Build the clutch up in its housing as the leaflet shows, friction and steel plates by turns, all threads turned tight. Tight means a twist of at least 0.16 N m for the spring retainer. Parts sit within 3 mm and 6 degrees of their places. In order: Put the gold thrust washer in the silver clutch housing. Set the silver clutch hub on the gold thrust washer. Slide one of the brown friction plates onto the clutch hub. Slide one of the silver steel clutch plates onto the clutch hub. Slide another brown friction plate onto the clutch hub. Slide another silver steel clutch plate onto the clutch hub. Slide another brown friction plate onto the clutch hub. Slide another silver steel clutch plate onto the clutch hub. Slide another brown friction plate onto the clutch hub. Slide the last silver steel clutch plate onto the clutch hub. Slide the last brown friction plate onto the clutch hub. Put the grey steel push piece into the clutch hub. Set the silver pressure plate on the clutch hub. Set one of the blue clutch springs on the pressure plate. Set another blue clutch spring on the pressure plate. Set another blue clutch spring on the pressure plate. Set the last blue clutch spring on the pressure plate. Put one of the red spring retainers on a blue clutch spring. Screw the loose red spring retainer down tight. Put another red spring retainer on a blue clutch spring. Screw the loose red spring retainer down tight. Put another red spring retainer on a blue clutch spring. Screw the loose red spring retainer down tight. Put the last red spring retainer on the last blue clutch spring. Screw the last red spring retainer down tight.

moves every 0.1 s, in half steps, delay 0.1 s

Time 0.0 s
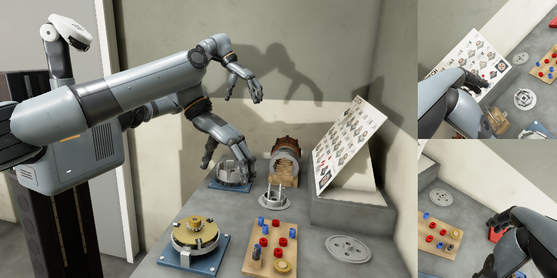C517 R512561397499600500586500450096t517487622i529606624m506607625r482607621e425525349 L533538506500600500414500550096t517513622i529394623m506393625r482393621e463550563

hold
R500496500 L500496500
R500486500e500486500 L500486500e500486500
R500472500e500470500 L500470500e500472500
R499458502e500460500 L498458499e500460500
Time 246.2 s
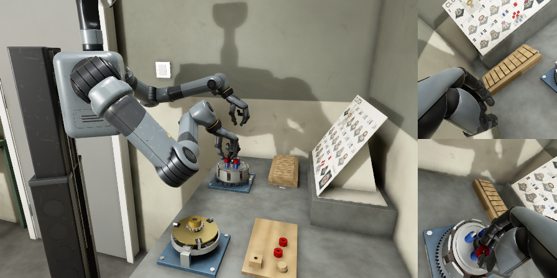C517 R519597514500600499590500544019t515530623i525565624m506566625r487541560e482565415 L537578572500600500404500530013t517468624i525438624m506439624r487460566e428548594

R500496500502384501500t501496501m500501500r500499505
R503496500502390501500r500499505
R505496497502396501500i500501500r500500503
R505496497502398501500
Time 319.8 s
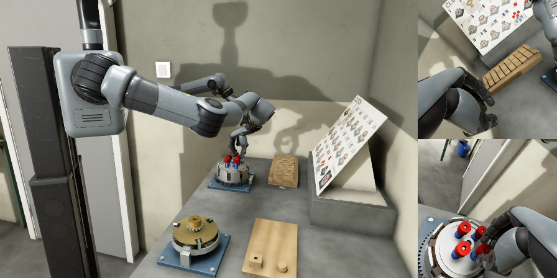C517 R532599520500600500429500570017t516531624i525565624m506564624r487540566e501540431 L537578573500600500404500530013t517468624i525438624m506439624r487460566e428547594

R494500495500608500500t502513496i500495499m500496498
R494500498500608500500t503513496i499494498r500500497e470546419
R493500502500606500500t503512497i499493498m500496499r500500497e460558445
R493500505501606498500i499492498
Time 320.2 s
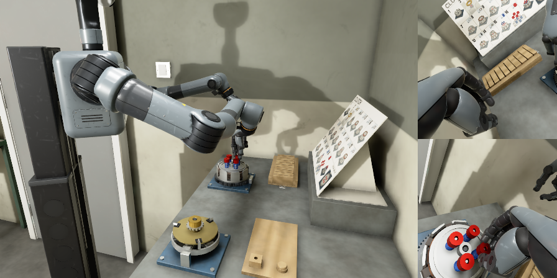C517 R531599519500600499488501599014t516533622i525565624m506563623r487540563e497546417 L537578572500600500405500530013t517468624i525438624m506439624r487460566e428547594

R495500503501610498500r500500497
R495498503503616500500
R496498505501620498500
R498498506500622497500t503510497i499493498r500501498
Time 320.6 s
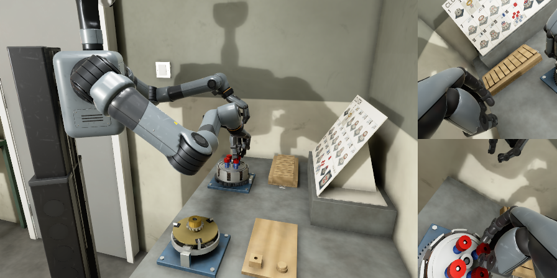C517 R531599519499600499564501577014t516533623i525565624m506563623r487541559e488558415 L537578572500600500405500530013t517468624i525438624m506439624r487460566e428547594

R499498507500622497500t501504499i500497499m500498499r500500499
R499498504500616497500t499500500i500501500m500501500r500500501e486506598
R499494504500542497500t500499500i500502500m500502500
R500492503500446497500
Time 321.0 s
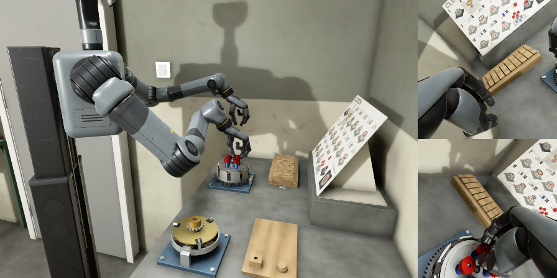C517 R531598520499600500600501495017t515531623i525565624m506564624r487541559e483565434 L537578572500600500404500530013t517468624i525438624m506439624r487460566e428547594

R500490497500394500500
R499490494500382500500i500499500
R500492497500380500500i500499500
R500496500502380501500t500499500r500500501
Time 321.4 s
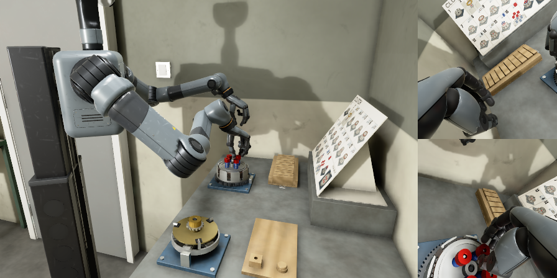C517 R530597520500600499583501556018t516531623i525566624m506565623r487541560e487561420 L537578572500600500404500530013t517468624i525438624m506439624r487460566e428547594

R503498500502388501500t501498500r500499503
R504498498502396501500i500501500m500501500r500499504
R504498498500398503500t501498500m500501501r500500504
R503500500500398503500r500500503
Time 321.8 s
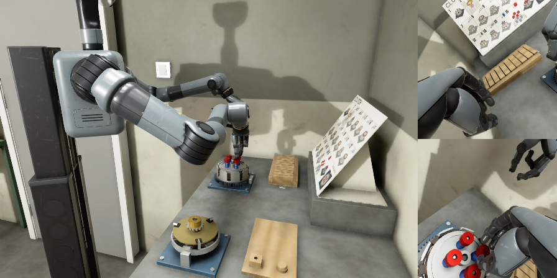C517 R531597520501600499513501599019t516529623i525565624m506565623r487540562e495548413 L537578572500600500404500530013t517468624i525438624m506439624r487460566e428547594

R503502502500394503500t500501501i500497500m500499501r500500503
R502506504500388503500t500503500i500496500m500496500
R500506503500394503500t500504500i500501500m500501500
R497504500500434503500t500501500i500499500m500499500
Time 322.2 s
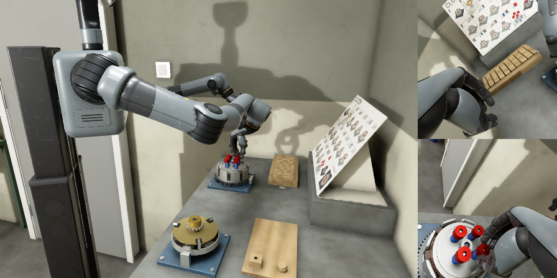C517 R532598520501600500439501579019t517530623i525565625m506564625r487540566e501540430 L537578572500600500404500530013t517468624i525438624m506439624r487460566e428547594

Rt501505499i500497499m500498499r500500499
Rt501511497i499494499m500494498r500500497
Rt501513496i500494498
R500500500498510499500t501509498i500496499m500497499r500500497
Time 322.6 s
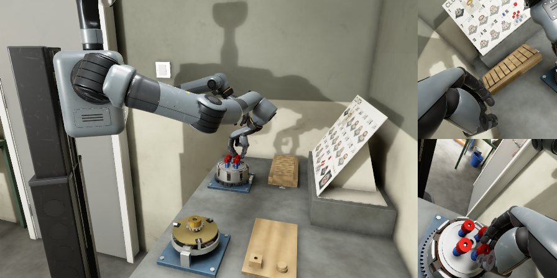C517 R531599520500600500419500558015t516531623i525564624m506563624r487540565e501537440 L537578572500600500404500530013t517468624i525438624m506439624r487460566e428547594

R500500500498554499500t502509498i500495499m500496499r500500497
R498500499500596500500r500500497
R495498496501610498500t502510497i500494499r500500497
R494500498501608498500t502513496i499493498m500495498r500500497e471546411
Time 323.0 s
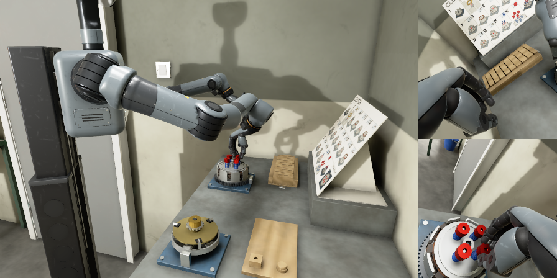C517 R532599520500600499446501584015t517532623i525564625m506562624r487540561e500541428 L537578573500600500405500530013t517468624i525438624m506439624r487460566e428547594

R496500502503604500500t502514496i499492498m500494498
R498500503503604500500m500493497r500501498e461554462
R496500502501608498500
R496500502501614498500r500501499
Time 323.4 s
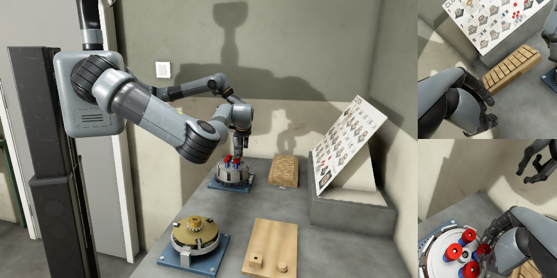C517 R531599520500600499521501598014t516532623i525563625m506562624r487540558e494551413 L537578572500600500405500530013t517468624i525438624m506439624r487460566e428547594

R498500503501620498500
R499500504500622500500r500501499
R499498504498622499500t501507498i500496499m500497499
R498498503498620499500t500501500i500501500m500500501r500499500e481512600
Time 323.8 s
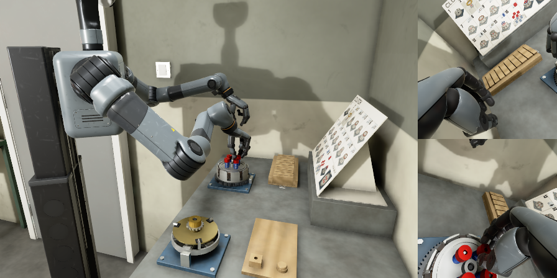C517 R531599520498600500593501537014t516532623i525564625m506562624r487542557e483566427 L537578572500600500404500530013t517468624i525438624m506439624r487460566e428547594

R499496502500568497500t500499500m500501500r500499501
R500494500498472496500t500498500i500501500m500501500
R500492497498406499500t500498500i500502500m500501499
R499490494499384502500
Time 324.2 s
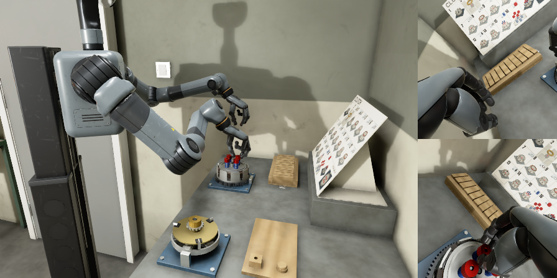C517 R531598521500600500600500509018t516530623i525565625m506565625r487541558e483565431 L537578573500600500404500530013t517468624i525438624m506439624r487460566e428547594

R501492496500378500500m500501499e538452417
R500496500500378500500
R500498500502384501500t501499500r500499504
R504498498502392501500i500499500m500500501r500499506
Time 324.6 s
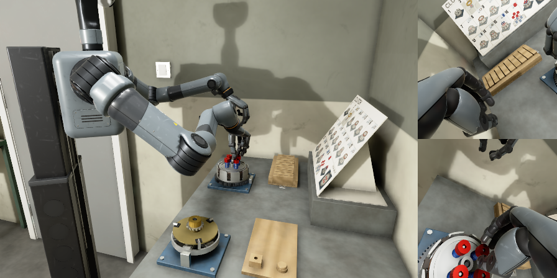C517 R530597520500600498556501583021t516529623i525567625m506566624r487541558e490556414 L537578572500600500405500530013t517468624i525438624m506439624r487460566e428548594

R505498497502398501500t501499500m500500501r500499506
R504500498502398501500r500500505
R504502501502396501500t500500501i500497500m500498500
R503504502500390503500t500504500i500498500m500495500r500501502
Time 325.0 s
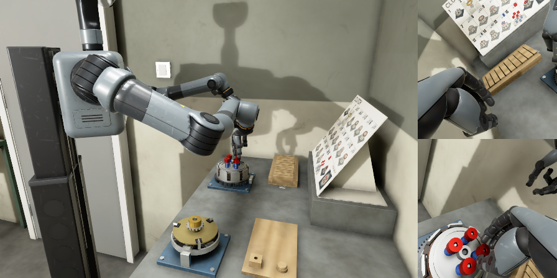C517 R531598519501600499482501598021t517529623i525566625m506566625r487540564e499544417 L537578572500600500404500530013t517468624i525438624m506439624r487460566e428548594

R500506503500390503500t500505500m500499500
R497504500500460503500t500503499i500497499m500499499
R498502499500554500500t501507498i500494498m500497498r500500498
R497500495498602499500t501514496i499492498m500494498r500500497
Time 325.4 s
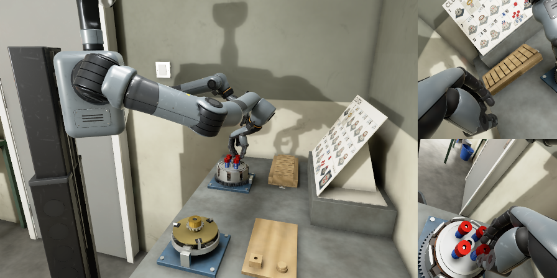C517 R532599520500600500428500570018t517530624i525564625m506564624r487540566e501539434 L537578573500600500404500530013t517468624i525438624m506439624r487460566e428547594

R494500495500608500500t502515495i499492498m500494498e478536409
R494500501502606501500t503515496i499491498m500493498r500500497e465550431
R496500505503606500500t504513496r500500497
R496500505501608498500e455562479
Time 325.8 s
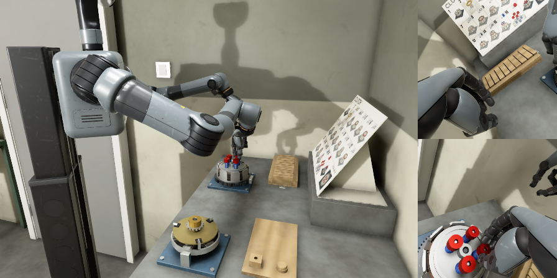C517 R531599519500600499496501600014t515533623i525564625m506563624r487541563e497547416 L537578572500600500405500530013t517468624i525438624m506439624r487460566e428547594

R496500502501612498500r500500497
R496500502501618498500
R498500503501620498500
R499500504501622498500t502509497i500494498m500496498r500500499
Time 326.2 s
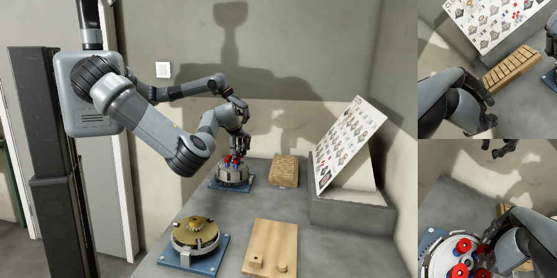C517 R531599520499600499571501571014t516532623i525563625m506562624r487541560e487560417 L537578572500600500405500530013t517468624i525438624m506439624r487460566e428547594

R499498504500622497500t500502500i500499500m500499500r500500501e477522599
R498496503500592497500t500499500i500501500m500501500e500494577
R499494502500504497500i500502500m500502500
R500492500498422499500t500498500i500502500
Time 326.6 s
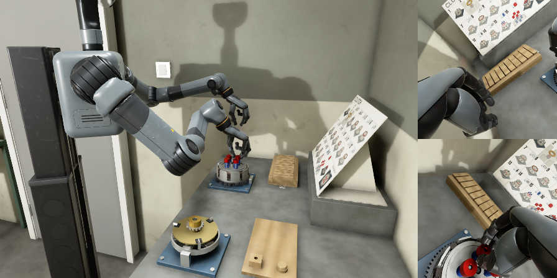C517 R531598520499600501600501497016t516531623i525564625m506564625r487540560e482565434 L537578572500600500404500530013t517468624i525438624m506439624r487460566e428547594

R498490496500386500500t500498500i500503500m500501500
R499490494500380500500t500498500i500502500m500501500
R500494497502378501500t500499500
R502496501502380501500i500501500r500500501
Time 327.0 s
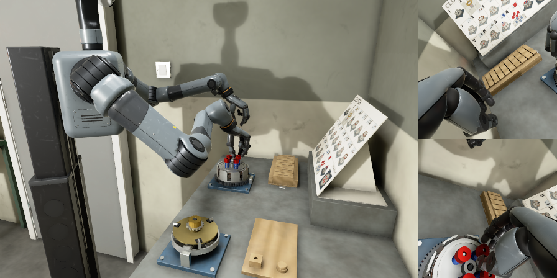C517 R530597520500600499578501563021t516529623i525567625m506565625r487541560e488560418 L537578572500600500405500530013t517468624i525438624m506439624r487460566e428547594

R502496501502390501500r500500502
R504496498502398501500r500500503
R504498498503398502500t501499500i500499500r500500504
R503502500503396502500
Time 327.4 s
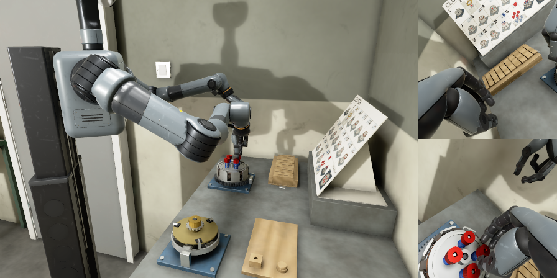C517 R531597520501600498506502600021t516529623i525567625m506566624r487540562e496546414 L537578572500600500404500530013t517468624i525438624m506439624r487460566e428547594

R503504502502392501500t501504500i499493499m500495500r500500503
R502506504500386500500t500504500m500499500r500500502
R500504503500434503500t500504500i500499499m500501500
R497502500499528502500t500500499i500499500m500499500
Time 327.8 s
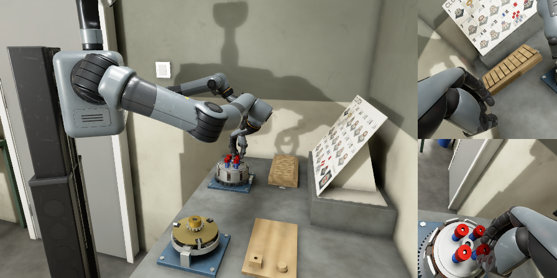C517 R532598520501600500432501574016t517531623i525564625m506563625r487540566e501539432 L537578572500600500404500530013t517468624i525438624m506439624r487460566e428547594

R497500498500592500500t500507498i500497499m500496499r500500499
R497498495502608501500t501513496i499493498m500492497r500500497
R496498499502606501500t502515496i499492498m500493497e467548425
R495500503501606498500i499491497r500500497
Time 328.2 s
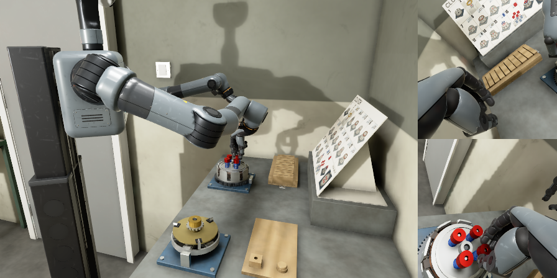C517 R531599519500600499471501596015t516532623i525564625m506563624r487540565e499543420 L537578572500600500405500530013t517468624i525438624m506439624r487460566e428547594

R496500505501606498500r500500497e457560471
R496498502501610498500
R498498503501616498500i499492498r500500497
R498498503501620498500
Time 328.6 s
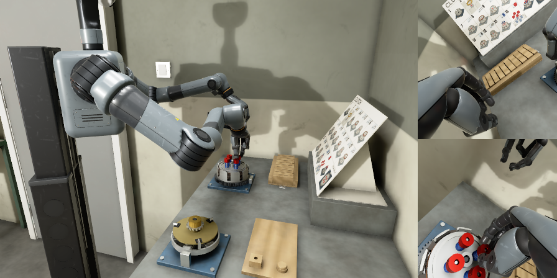C517 R531599520499600499548502588014t516532623i525563624m506562624r487541561e490556414 L537578572500600500405500530013t517468624i525438624m506439624r487460566e428547594

R499498504501622498500t502510497i499493498m500495498
R500498503500622497500t501504499i500497499m500498499r500500501
R499498502500612497500t500499500i500500499m500501500e491504592
R499494502500532497500t500499500i500501500
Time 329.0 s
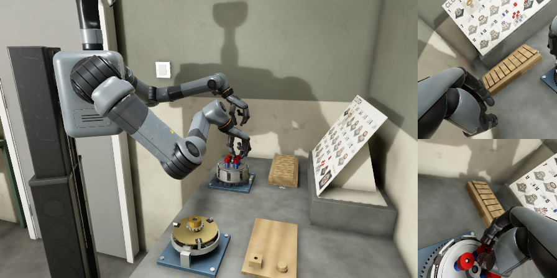C517 R531599520498600500598501518014t516532623i525564625m506562624r487540560e482566429 L537578572500600500404500530013t517468624i525438624m506439624r487460566e428547594

R500490500500440497500t500498500i500501500m500501500
R500490497500392500500
R498490496500380500500
R500492497500380500500
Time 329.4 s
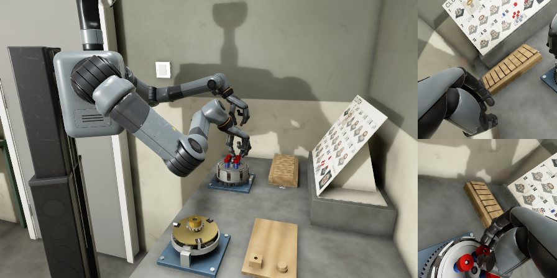C517 R531598520499600499592501538018t516530623i525565625m506565624r487541561e486563424 L537578572500600500404500530013t517468624i525438624m506439624r487460566e428547594

R500496500502382501500
R502498501503388502500r500500501
R503498500503396502500t500499500m500501500
R504498498502398501500r500500501
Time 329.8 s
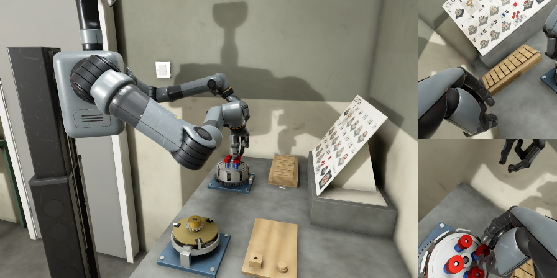C517 R530597520500600499530501595019t516530623i525566625m506565624r487541561e493551413 L537578572500600500404500530013t517468624i525438624m506439624r487460566e428548594

R503498500502396501500r500500502
R503502502500394503500t501502501i500496500m500496500r500500505
R502506504500388503500t501503501i500495500m500501500
R500506503500396503500t501504500i500500499m500501500r500500503
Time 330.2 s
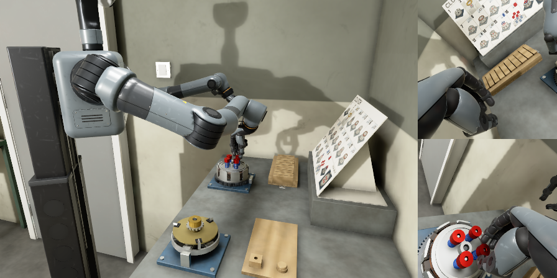C517 R531598519501600499455501589019t516529623i525565625m506565624r487540564e500542424 L537578572500600500404500530013t517468624i525438624m506439624r487460566e428547594

R497504500500440500500t500502499i500498499m500499500
R498500499500480500500t501507498i500495499m500495499r500500498
Rt501513496i499493499m500493498r500500497
Rt501514496i499493498
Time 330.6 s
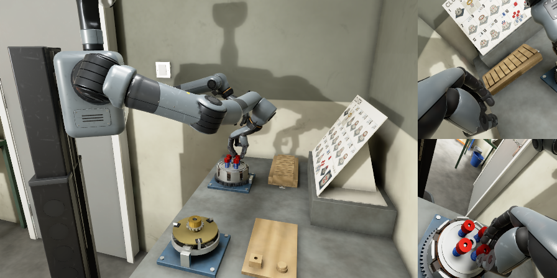C517 R531599520500600501418500558015t517531623i525563624m506563624r487540565e501538439 L537578572500600500404500530013t517468624i525438624m506439624r487460566e428547594

R499500502498516499500t501510497i500495498r500500497
R499500502498560499500r500500497
R498500499500598500500
R497500498502610501500t501511497i500494499m500495498r500500497
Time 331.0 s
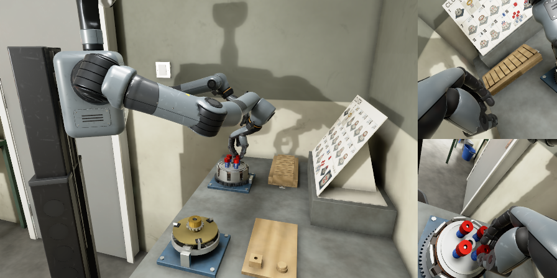C517 R531599520501600499439501579014t517532623i525562624m506563624r487541562e500542427 L537578573500600500405500530013t517468624i525438624m506439624r487460566e428548594

R496500499502606501500t501512496m500494498e471544418
R496500502500604500500t502514496i499492498m500493498r500501497
R498500503501606498500e460554463
R498500503501608498500m500492497r500501498
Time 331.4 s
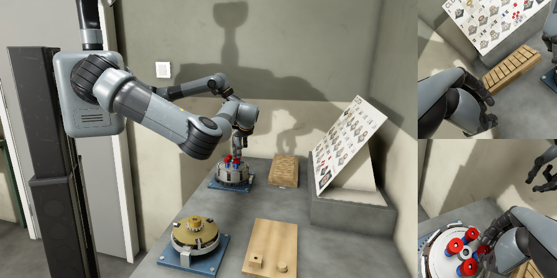C517 R531599520499600499504501600013t516533623i525562625m506563624r487541559e496548415 L537578572500600500405500530013t517468624i525438624m506439624r487460566e428547594

R499500502501614498500m500493497r500501499
R499500502500620500500
R499500502498622499500t503513496r500501499
R500500503498622499500t501506498i500497499m500497499
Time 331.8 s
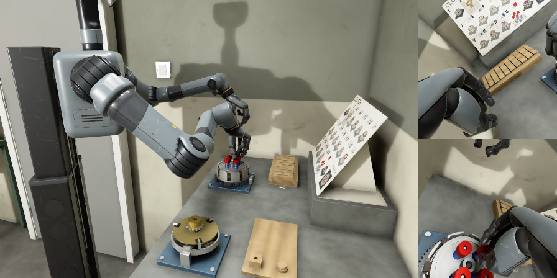C517 R531598520499600500577501564013t516533623i525562624m506563624r487542557e486561418 L537578572500600500404500530013t517468624i525438624m506439624r487460566e428547594

R499500502498620499500t499500500i500501500m500500501r500499500e483510602
R499498502497558498500t500499500m500501500r500499501
R498494499497462498500t500498500i500501500m500501500
R498492496497402500500t500498500i500502500m500502499
